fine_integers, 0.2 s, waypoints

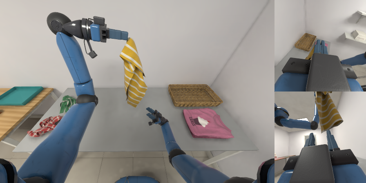R 522 -85 1078, -1 67 74, 100 -2 3, 40. L 554 52 1567, 20 -97 -17, -98 -20 0, 2. Base. Head 0 42. Camera 114 0 1650, 74 0 -67, 0 -100 0
52180,-8509,107822,-5599,-5927,-15221,4043,55362,5173,156652,14953,-12163,12581,176,0,0,0,-4,7338

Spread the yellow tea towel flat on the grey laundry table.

52194,-8224,107741,-5554,-5926,-15189,4043,55105,5134,156711,14926,-12178,12552,0,8,-52,3,-4,7358
